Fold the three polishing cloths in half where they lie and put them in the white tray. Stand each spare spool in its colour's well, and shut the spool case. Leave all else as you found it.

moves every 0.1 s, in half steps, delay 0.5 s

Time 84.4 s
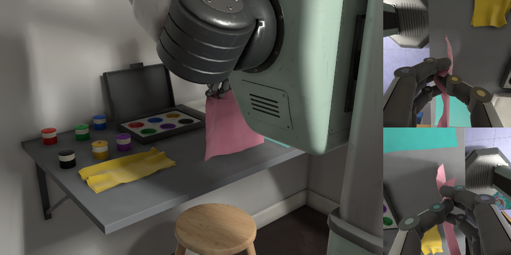C520 R548567518500600500560500420000t500501641i523499642m500516648r477500643e618475531 L513567492500600500440500580000t500496641i523496642m500480647r477491644e459473445

R484522518 L483522519
R484522521 L483524519
R483524519 L484524518
R483526519e479504507 L483524519
R484526521 L483526519
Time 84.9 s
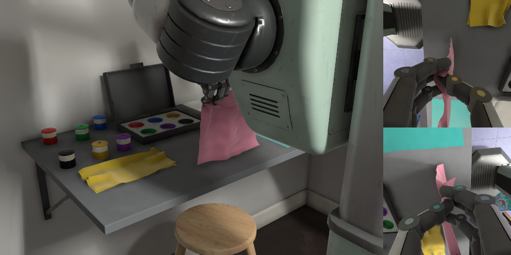C520 R545572521500600500560500420000t500501641i523499642m500516648r477500643e614477534 L510572495500600500440501580000t500496641i523496642m500480647r477491644e458476447

R484524521 L484526518
R483526519 L483526519
R484526518 L483526519
R485526519 L484528518
R484526518 L484528518
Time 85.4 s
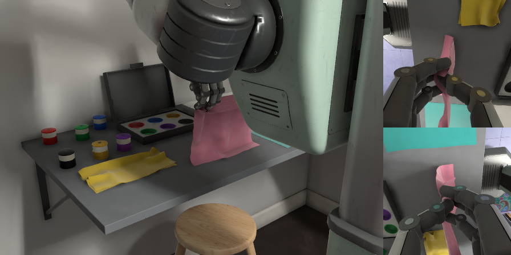C520 R540579527500600499560499420000t500501641i523499642m500516648r477500643e609480536 L505578502500600500440501580000t500496641i523496642m500480647r477491644e458480450

R483528519 L484528518
R483526519e483524511 L483526519
R485524519e486528511 L483524519
R487524518e484524510 L484526518
R485524517 L487524515
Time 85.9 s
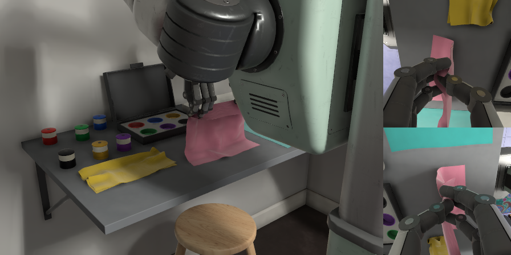C520 R536585533500600499560499420000t500501641i523499642m500516648r477500643e603483538 L501585508500600500440501580000t500496641i523496642m500480647r477491644e459485453

R487524515 L486522514
R488524514 L487524512
R488522511 L490524510
R491522508 L491522508
R494520506 L493520507
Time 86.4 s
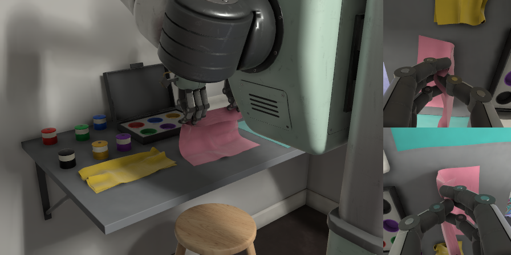C520 R532592539500600499560499420000t500501641i523499642m500516648r477500643e599489541 L496592513500600500440501580000t500496641i523496642m500480647r477491644e460490456

R496518504 L496520504
R496516504 L496516501
L497508500
hold
hold
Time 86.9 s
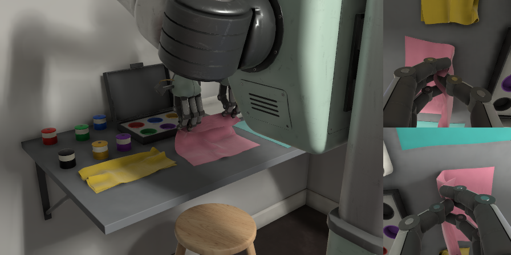C520 R529598543500600499560499420000t500501641i523499642m500516648r477500643e594493542 L494598517500600500440500580000t500496641i523496642m500480647r477491644e461494458

hold
hold
hold
R500508497 L499506499
R500514494 L500512497
